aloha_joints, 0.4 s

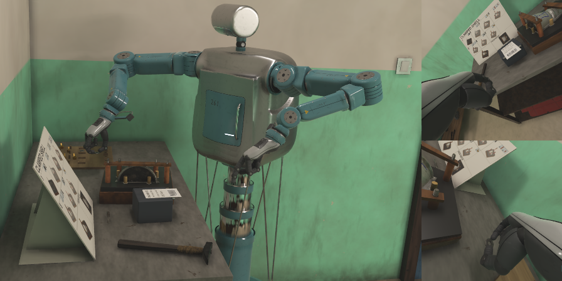R joints 88 63 -108 112 40 -52 72, 499 -303 932, 0 0 -100, 100 -3 0, 8, tips 18 30 107, 18 62 108, 6 44 65. L joints 33 97 -49 131 60 -37 33, 379 359 988, 0 0 -100, -95 30 0, 0, tips 33 -78 95, 29 -110 121, 5 -40 64. Torso joints 360. Base. Camera 1661 1331 1535, -72 -65 -26, -68 73 6
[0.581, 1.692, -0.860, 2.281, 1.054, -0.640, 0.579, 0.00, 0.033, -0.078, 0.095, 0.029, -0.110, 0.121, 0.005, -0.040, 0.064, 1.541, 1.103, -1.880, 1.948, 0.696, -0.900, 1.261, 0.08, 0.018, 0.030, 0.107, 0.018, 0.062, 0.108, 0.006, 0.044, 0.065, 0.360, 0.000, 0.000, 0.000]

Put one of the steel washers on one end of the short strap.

[0.582, 1.695, -0.859, 2.283, 1.056, -0.640, 0.578, 0.00, 0.033, -0.078, 0.095, 0.029, -0.110, 0.121, 0.005, -0.040, 0.064, 1.621, 0.930, -1.870, 1.989, 0.788, -0.954, 1.206, 0.00, 0.018, 0.032, 0.105, 0.018, 0.058, 0.107, 0.006, 0.044, 0.065, 0.359, 0.000, 0.000, 0.000]
